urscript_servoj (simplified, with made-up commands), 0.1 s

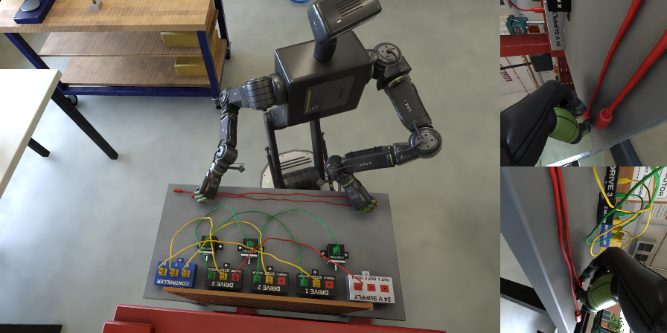R joints -45 13 36 135 -11 -58 -10, 188 -544 13, -16 -75 -64, 98 -20 -1, 1, tips 14 34 123, 16 56 123, 6 44 72, -10 40 63, -21 40 57. L joints 80 5 -122 107 34 -112 81, 415 95 11, 18 75 -63, -97 23 0, 1, tips 15 -36 123, 15 -61 125, 7 -43 69, -10 -40 61, -21 -40 55. Torso joints 455. Base. Camera 717 -380 1137, -47 6 -88, 26 96 -8
right: servoj([-0.7851, 0.2334, 0.6232, 2.3555, -0.1895, -1.0072, -0.1745])
right: rq_move(253)
right: set_thumb([0.014, 0.034, 0.123])
right: set_index([0.016, 0.056, 0.123])
right: set_middle([0.006, 0.044, 0.072])
right: set_ring([-0.010, 0.040, 0.063])
right: set_little([-0.021, 0.040, 0.057])
left: servoj([1.3936, 0.0889, -2.1261, 1.8646, 0.5928, -1.9582, 1.4053])
left: rq_move(252)
left: set_thumb([0.015, -0.036, 0.123])
left: set_index([0.015, -0.061, 0.125])
left: set_middle([0.007, -0.043, 0.069])
left: set_ring([-0.010, -0.040, 0.061])
left: set_little([-0.021, -0.040, 0.055])
set_torso([0.455])
set_base([0.000, 0.000, 0.0000])

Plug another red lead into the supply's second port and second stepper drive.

right: servoj([-0.7807, 0.2338, 0.6203, 2.3476, -0.1918, -1.0029, -0.1741])
right: rq_move(255)
right: set_thumb([0.017, 0.050, 0.118])
right: set_index([0.019, 0.042, 0.118])
right: set_middle([0.006, 0.044, 0.069])
right: set_ring([-0.010, 0.040, 0.060])
right: set_little([-0.020, 0.040, 0.056])
left: servoj([1.3882, 0.0904, -2.1269, 1.8635, 0.5964, -1.9453, 1.4035])
left: rq_move(231)
left: set_thumb([0.015, -0.030, 0.124])
left: set_index([0.015, -0.063, 0.125])
left: set_middle([0.007, -0.043, 0.067])
left: set_ring([-0.010, -0.041, 0.060])
left: set_little([-0.021, -0.040, 0.054])
